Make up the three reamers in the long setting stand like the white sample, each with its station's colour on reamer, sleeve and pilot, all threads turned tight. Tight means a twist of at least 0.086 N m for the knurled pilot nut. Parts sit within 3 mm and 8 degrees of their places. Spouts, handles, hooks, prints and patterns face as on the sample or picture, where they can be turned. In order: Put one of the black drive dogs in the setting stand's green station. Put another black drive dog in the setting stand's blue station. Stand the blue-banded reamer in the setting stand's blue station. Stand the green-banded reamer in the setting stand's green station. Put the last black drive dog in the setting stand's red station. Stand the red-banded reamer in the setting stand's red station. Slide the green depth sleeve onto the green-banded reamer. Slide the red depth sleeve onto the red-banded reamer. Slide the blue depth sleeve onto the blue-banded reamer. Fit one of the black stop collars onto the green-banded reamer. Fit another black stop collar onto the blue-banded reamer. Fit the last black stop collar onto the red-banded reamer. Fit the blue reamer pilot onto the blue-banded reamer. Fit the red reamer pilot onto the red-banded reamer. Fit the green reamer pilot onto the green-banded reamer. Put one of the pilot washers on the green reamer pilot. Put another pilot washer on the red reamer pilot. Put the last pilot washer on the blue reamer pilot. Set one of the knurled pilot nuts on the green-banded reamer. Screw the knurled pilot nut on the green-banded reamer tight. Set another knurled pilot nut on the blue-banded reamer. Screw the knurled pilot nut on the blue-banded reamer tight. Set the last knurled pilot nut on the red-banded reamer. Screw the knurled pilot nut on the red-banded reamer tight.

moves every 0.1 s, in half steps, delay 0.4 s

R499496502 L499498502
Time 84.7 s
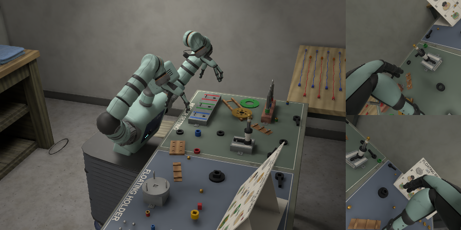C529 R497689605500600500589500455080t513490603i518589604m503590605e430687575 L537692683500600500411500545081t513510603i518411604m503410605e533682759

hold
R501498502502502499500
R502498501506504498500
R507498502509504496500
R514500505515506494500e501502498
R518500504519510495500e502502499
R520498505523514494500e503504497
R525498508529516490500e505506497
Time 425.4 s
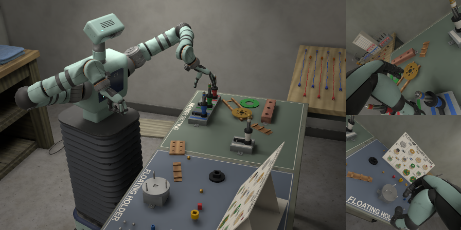C529 R439685585500600500583500444014t514521591i514558592m505536562e351667592 L531710702500600500401500488081t513509603i519412605m505413605e506661775

B506499493
B515496479
B525493464
L503502489502500499500 B534490452
L503500489 B541487442
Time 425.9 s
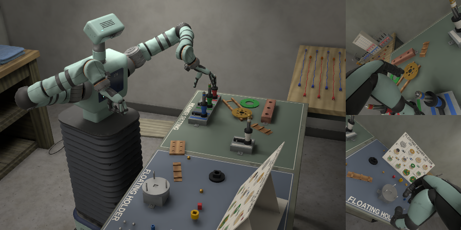C529 R439685585500600500583500444014t514521591i514558592m505536562e351667592 L531710702500600500401500488081t513510603i519413605m505410605e506661775

B547485434
B550484429
B550484428
B549484430
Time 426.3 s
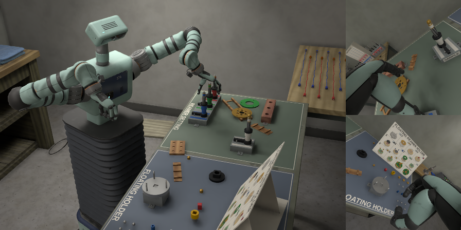C529 R429685568500600500574500432014t514521591i514558592m505536562e342667587 L537711670500600500400500503081t513510603i519413605m505410605e523662745

B546485435
B539487444
B532490454
B523494467
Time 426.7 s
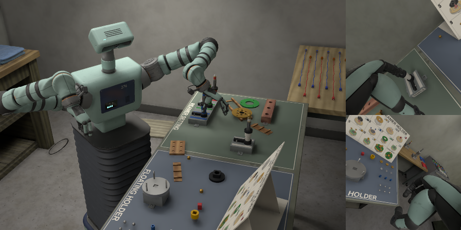C529 R409685544500600500557500418014t514521591i514558592m505536562e328667583 L537710621500600500403500524081t513510603i519413605m505410605e539661698

B513497482
hold
hold
hold
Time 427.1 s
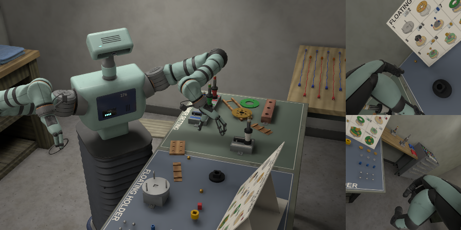C529 R394685531500600500546500411014t514521591i514558592m505536562e320667582 L530710590500600500407500537081t513510603i519412605m505410605e543661670

hold
hold
hold
hold
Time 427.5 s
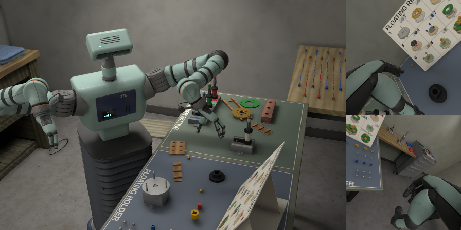C529 R392684531500600500544500410014t514521591i514558592m505536562e318667581 L529710588500600500408501539081t513510603i519412605m505410605e544661663

hold
hold
hold
hold
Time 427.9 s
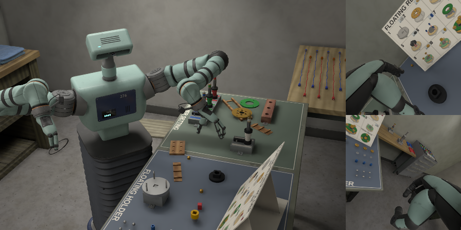C529 R392685530500600500544500410014t514521591i514558592m505536562e318667581 L529710587500600500408500539081t513510603i519412605m505410605e544661663

hold
hold
hold
hold
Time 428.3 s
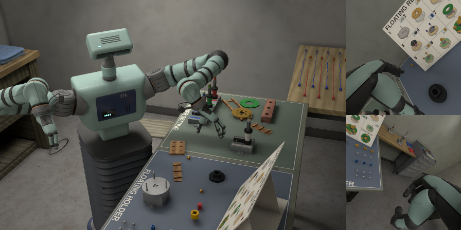C529 R392685531500600500544500410014t514521591i514558592m505536562e318667581 L529710587500600500408500539081t513510603i519412605m505410605e544661663

hold
hold
hold
hold
hold
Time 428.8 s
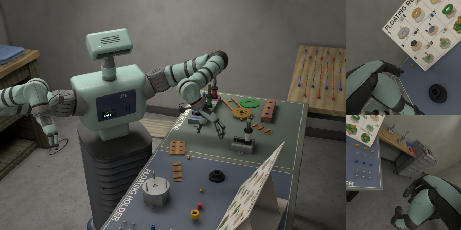C529 R392685531500600500544500410014t514521591i514558592m505536562e318667581 L529710587500600500408500539081t513510603i520412605m505410605e544661663

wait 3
L501480502t500490501i500505500m500505500
L502460501t500485501i500510500m500511500
L512434497500502500500t500484501i501511500m500513500
L527414491500506500500t500486500m500513500
L553424480500514500500t500487500i501508499m500513500
L577446469500520500500t500488500i500512500m500512500
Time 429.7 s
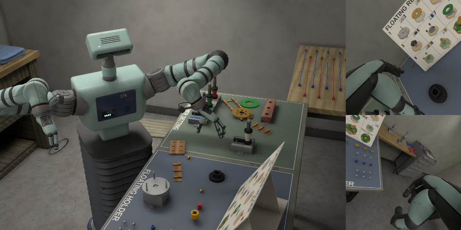C529 R392685531500600500544500410014t514521591i514558592m505536562e318667581 L530708587500600500408500539079t513506604i519415606m505413605e543660663

L592472465500522500500t500494500i500513500m500512500
L598492462498522499500t500496500i500507500m500505500
L596498462498522499500t500498500i500505500m500505500
L596498462498522499500t500497500i500501500m500501500
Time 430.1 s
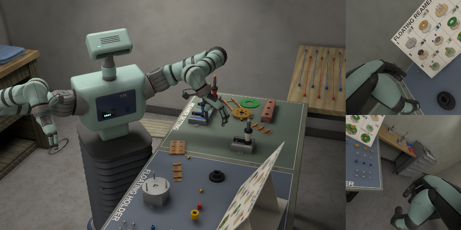C529 R392685531500600500544500410014t514521591i514558592m505536562e318667581 L536693584500600500410500544052t513490604i520425605m505427605e542658664

L593500461498524499500t501488498i499506499m500506499
L593504461499524496500t500499500i500501500m500501500
L589524462499522496500t501492498i499506499m500505499
L582548466498518499500t499505501i500499501m500499501
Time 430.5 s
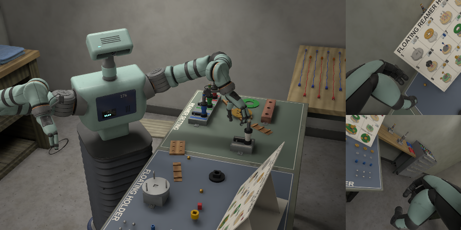C529 R392685531500600500544500410014t514521591i514558592m505536562e318667581 L559690575499600500420499560033t513483604i520437605m505438605e545665661

L560574476498514499500
L534594487
L514602496i500499500
L503602503499502498500t500501500
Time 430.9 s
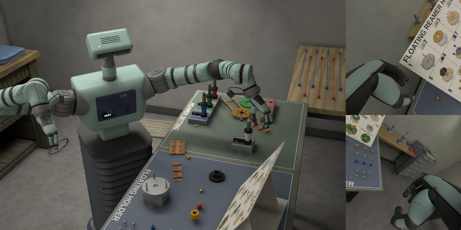C529 R392685531500600500544500410014t514521591i514558592m505536562e318667581 L577692567499600501430499571025t513478604i520440605m505441605e544670653

L499600504e510538508
L499600502
L499598502
L497594503
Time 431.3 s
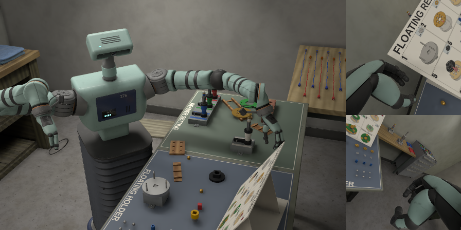C529 R392685531500600500544500410014t514521591i514558592m505536562e318667581 L586712563500600500434500575029t512481605i520440606m505440605e545680650

L499570502
L499544502
L499518502
hold
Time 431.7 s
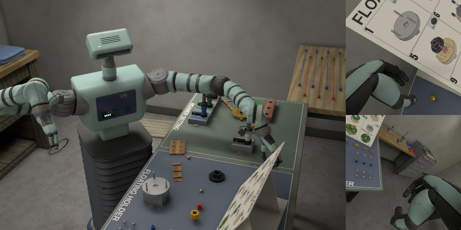C529 R392685531500600500544500410014t514521591i514558592m505536562e318667581 L586737564500600500435500576030t512482604i520440606m505440605e547691652

hold
hold
hold
hold
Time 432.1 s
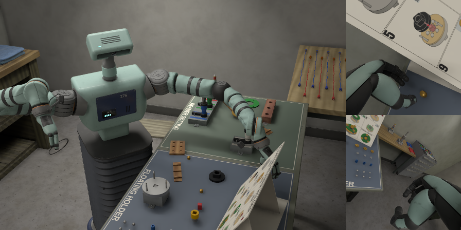C529 R392685531500600500544500410014t514521591i514558592m505536562e318667581 L586746564500600500435500576030t512482604i520440606m505440605e547694652

L496510501
L496522501
L496532501
L496538501
L498538501
L499532502
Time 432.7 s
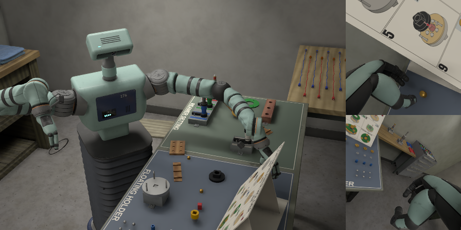C529 R392685531500600500544500410014t514521591i514558592m505536562e318667581 L586748563500600500435500576030t512482604i520440606m505440605e547695651

L499524502
L499516502
hold
hold
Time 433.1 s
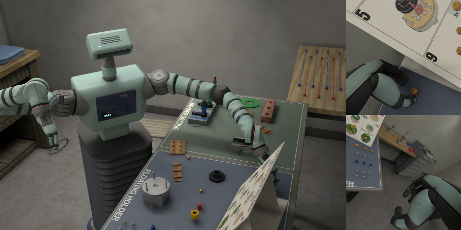C529 R392685531500600500544500410014t514521591i514558592m505536562e318667581 L585756563500600500435500576030t512482604i520440606m505440605e546700650

hold
Lt500495500i500506500m500505500
hold
Lt500495500i500506500m500506500
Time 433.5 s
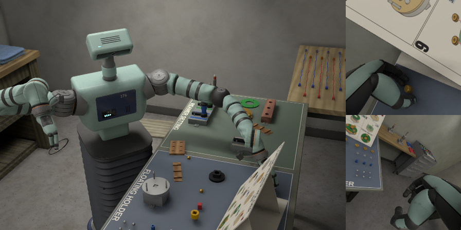C529 R392685531500600500544500410014t514521591i514558592m505536562e318667581 L585759563500600500435500576030t512482604i520440606m505440605e546701650

Lt500496500i500506500m500506500
Lt500496500i500506500m500506500
Lt500496500i500506500m500506500
Lt500496500i500506500m500506500
Lt500496500i500506500m500506500
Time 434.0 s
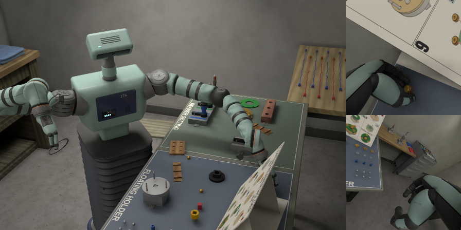C529 R392685531500600500544500410014t514521591i514558592m505536562e318667581 L585759563500600500435500576020t513477604i520445606m505444605e546701650

Lt500499499i500503499m500501499
L499498502t501494498i499503498m500502498
Lt501489497i499503498m500503498
Lt501487496i499504498m500505498
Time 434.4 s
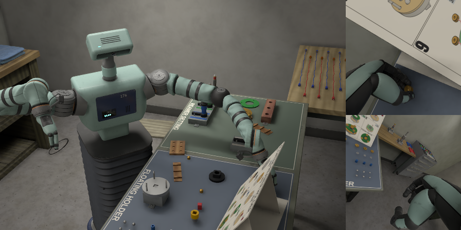C529 R392685531500600500544500410014t514521591i514558592m505536562e318667581 L585759563500600500435500576010t513474605i520451606m505451606e546701650

Lt501489497
Li499506498m499506497
hold
hold
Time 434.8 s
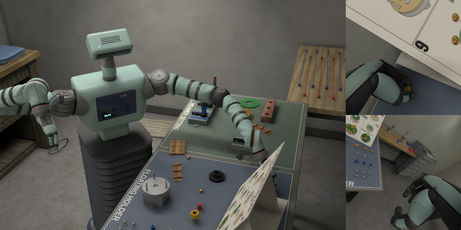C529 R392685531500600500544500410014t514521591i514558592m505536562e318667581 L585760563500600500435500576008t513473604i520453605m506452605e546701650

L499482502
L499464502
L499442502
L497422503
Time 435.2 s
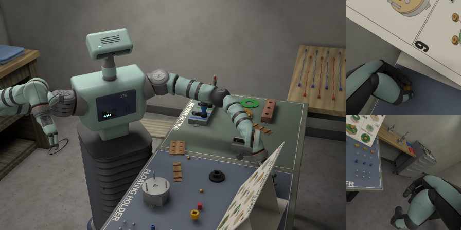C529 R392685531500600500544500410014t514521591i514558592m505536562e318667581 L585760563500600500435500576007t513472604i520453605m505453605e546701650

L499414502e501460502
L499410502e499456498
L499410502
L498410501
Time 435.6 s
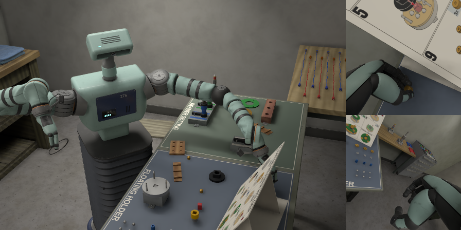C529 R392685531500600500544500410014t514521591i514558592m505536562e318667581 L585751563500600500435500576006t513472604i520454605m505453605e547696651

L499410502
L499412504
L499412502
L499412502
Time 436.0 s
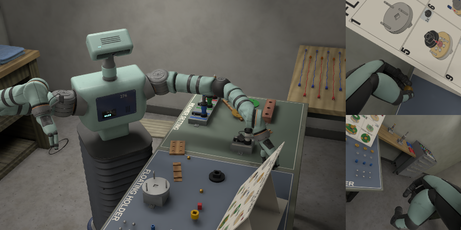C529 R392685531500600500544500410014t514521591i514558592m505536562e318668581 L585732563500600500435500576006t513472604i520454605m505453605e547687652

L493412504
L483412505500498500500
L457422511500496500500
L432436518500494500500e499460527
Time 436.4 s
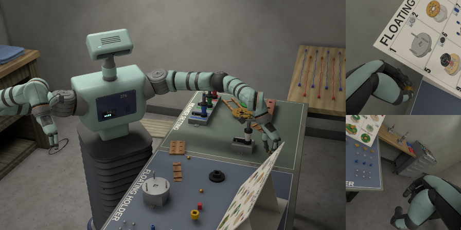C529 R392685531500600500544500410014t514521591i514558592m505536562e318668581 L585713563500600500435500576006t513472604i520454605m505453605e545679650

L413460525500490500500
L402482528500490500500
L397494527500490500500
L399498526501490502500
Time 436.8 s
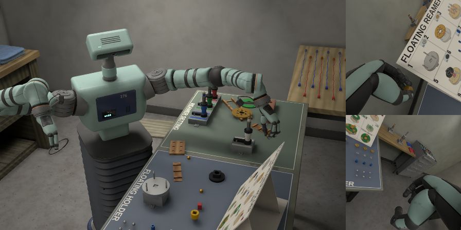C529 R392685531500600500544500410014t514521591i514558592m505536562e318667581 L579695564500600500434500575006t513472604i520454605m505453605e544671652

L397500527501490502500
L397500525501492502500
L397500527502490501500
L397498527503490503500
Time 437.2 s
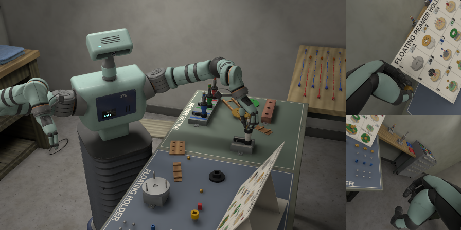C529 R392685531500600500544500410014t514521591i514558592m505536562e318667581 L558692569501600499428501570006t513472604i520454605m505453605e545666660

L396498527501490502500
L396502527501490502500
L399514526502490501500
L403532525502492501500
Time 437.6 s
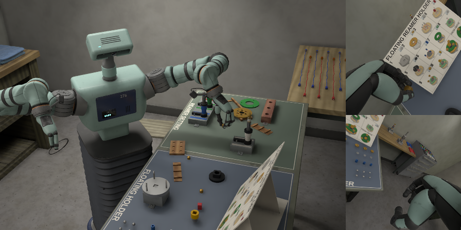C529 R392685531500600500544500410014t514521591i514558592m505536562e318667581 L536692575501600499423501564006t513472604i520454605m505453605e542661660

L425560520501494502500
L450584513501496502500t500489496m500505498
L475598509
L493600506
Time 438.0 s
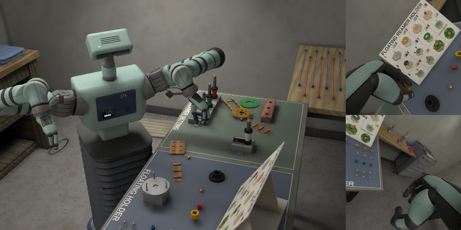C529 R392685531500600500544500410014t514521591i514558592m505536562e318667581 L514694580501600500419501558006t513472604i520454605m505453605e537654655

L501600504
L503600503
L501598504
L499592504
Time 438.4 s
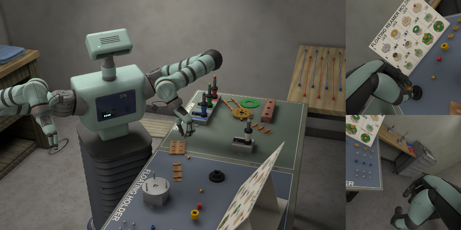C529 R392685531500600500544500410014t514521591i514558592m505536562e318667581 L504710582501600500417501556006t513472604i520454605m505452605e536657649

L499570502
L501544502
L501520504
L501504504
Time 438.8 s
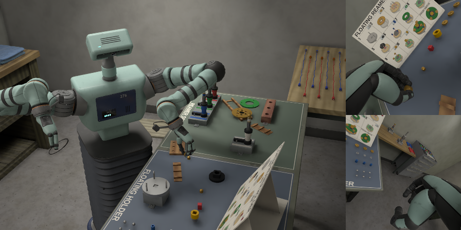C529 R392685531500600500544500410014t514521591i514558592m505536562e318667581 L504736582500600500417500556006t512472604i520454605m505452605e538671642

hold
hold
hold
hold
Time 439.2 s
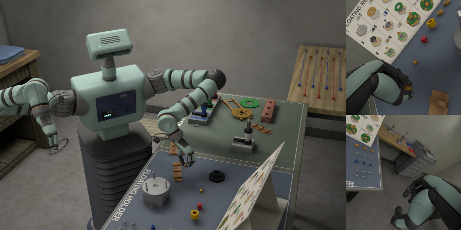C529 R392685531500600500544500410014t514521591i514558592m505536562e318667581 L504745582500600500417500556006t512472604i520454605m505452605e539675640

R501494504 L501494502
R499484504e501492498 L501484504e499492502
R499470504e501480498 L499472504e495478505
R500460506e502468499 L499460504t501490497e491462504
R500454506e504464499 L499454504e491456506
R499448504e505464497 L499448504e492456508
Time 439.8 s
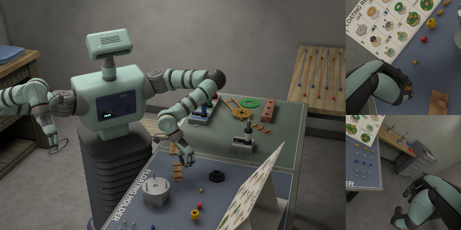C529 R392684531500600500544500410014t514521591i514558592m505536562e318667581 L504744582500600500417500556006t512472604i520454605m505452605e539674641

R501450502498500501500e505462497 L501450502498498501500e492456508
R502456501e502462499 L502458501e493460504
R503456503e504460499 L501458502500500500500e493458506
R501456502e504460499 L501456502e493458506
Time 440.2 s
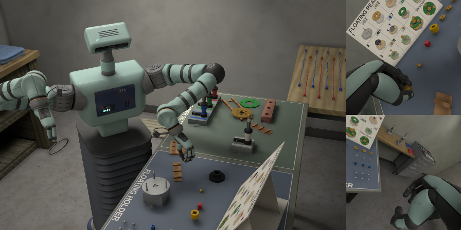C529 R391675531500600500544500410014t514521591i514558592m505536562e319659581 L504735582500600500417500556006t512472604i520454605m505452605e537664643

R501456502e504460499 L501454502e493460506
R501460504e502462499 L501460502e495462503
R501456504e504460499 L501458502e495460503
R501456502e502460499 L501458502e495460503
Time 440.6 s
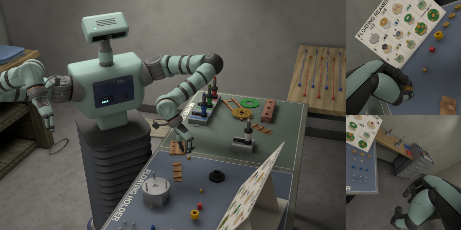C529 R392665531500600499544499410014t514521591i514558592m505536562e319650581 L504725582500600499417501556006t512472604i520454605m505452605e535654644

R502458501e504458499 L501458504e495460503
R502458501e504458499 L501458504e497460503
R501454502500500500500e504458499 L501456504e497460503
R501456502e502460499 L501456502e496460501
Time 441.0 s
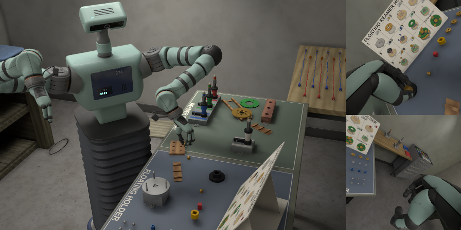C529 R391656531500600499544499410014t514521591i514558592m505536562e320641582 L504716582500600499417501556006t512472604i520454605m505452605e534645645

R501458504e504460499 L501458502e496462501
R501462504e502464499 L501462502e498464501
R501466502e501466498 L501468502e498468499
R502472501e499466498 L501474502e497472497
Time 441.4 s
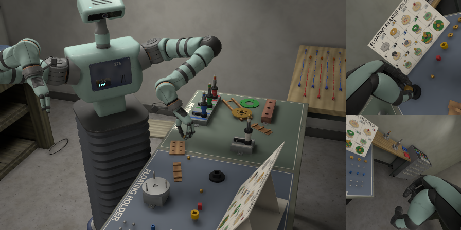C529 R392647531500600499544499410014t514521591i514558592m505536562e320632582 L504707582500600499417501556006t512472604i520454605m505452605e533636646

R502484501e501480498 L501484504
L501494504
hold
L501494502500500500500
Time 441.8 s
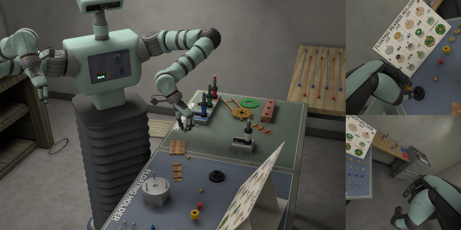C529 R392639531500600500544500410014t514521591i514558592m505536562e320624582 L504699582500600499417501556006t512472604i520454605m505452605e533628646

hold
hold
B500500502
B499502508
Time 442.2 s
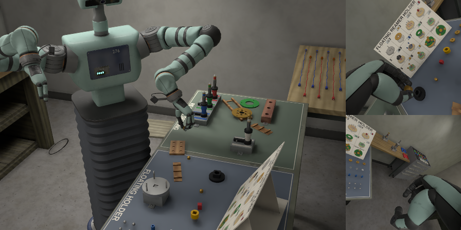C529 R392639530500600500544500410014t514521591i514558592m505536562e320623582 L504699582500600500417501556006t512472604i520454605m505452605e533628646

B497504517
B494506526
R504492509500500500500 Lt502490497i498506498m500506497 B493508535
B491510543
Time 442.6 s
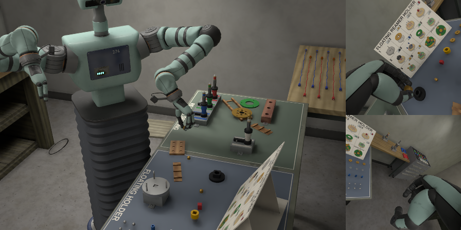C529 R392639530500600499544499410014t514521591i514558592m505536562e321623581 L505698582500600500417500555006t512472604i520454605m505452605e533628648

R502494508 B489511551
B488512559
B487514565
B486515570
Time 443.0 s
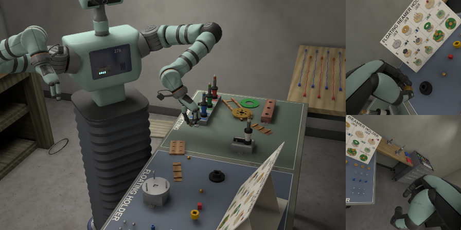C529 R406639532500600500552500415014t514521591i514558592m505536562e332623576 L514698594500600500412501548006t513472604i520454605m505452605e537627664

B485516574
B484516577
B483517579
B483517580
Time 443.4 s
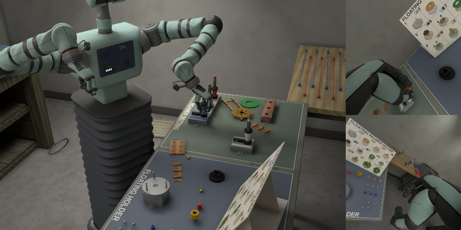C529 R434639540500600500567500426014t514521591i514558592m505536562e354623570 L528698621500600500405500531007t513472604i520453605m505453605e538627695

B483517580
B484517579
B485516576
B485515573
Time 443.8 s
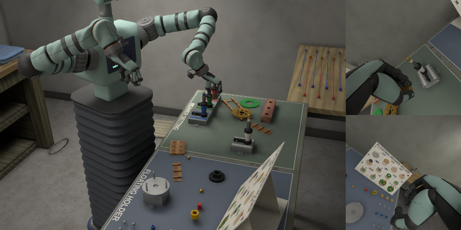C529 R468639558500600500583500444014t514521591i514558592m505536562e383623567 L540698658500600500400500507007t513472604i520453605m505453605e531627733

B486514568
B487514562
B488512556
B490510548
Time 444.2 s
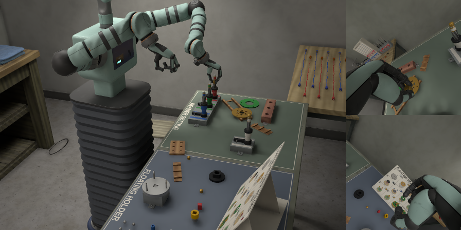C529 R495639583500600500594500465014t514521591i514558592m505536562e411623572 L542698698500600500401500484007t513472604i520453605m505453605e516628768

Lt500490497m500505498 B492509540
B494507531
B496505523
L499498498 B497503514
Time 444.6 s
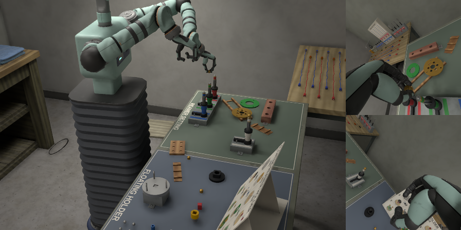C529 R512638607500600500598500483014t514521591i514558592m505536562e430623579 L537698728500600500406500466007t513472604i520453605m505453605e500627791

hold
hold
hold
hold
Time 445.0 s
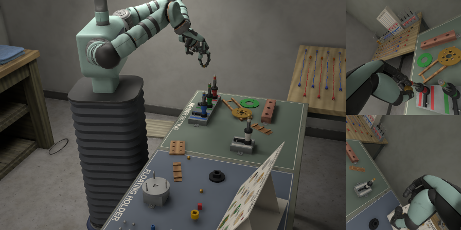C529 R519638619500600500600500491014t514521591i514558592m505536562e438623584 L533698742501600500409500458007t513472604i520454605m506452605e492628799

hold
hold
L504510491500494500500
L512524476500484500500
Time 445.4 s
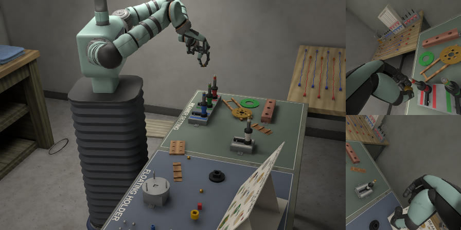C529 R519639619500600500600500492014t514521591i514558592m505536562e438623584 L533698742500600500410500457007t513472604i520454605m506452605e492628799

L524542457500474500500
L530554442500468500500
L526548450500472500500
L518532464499482498500
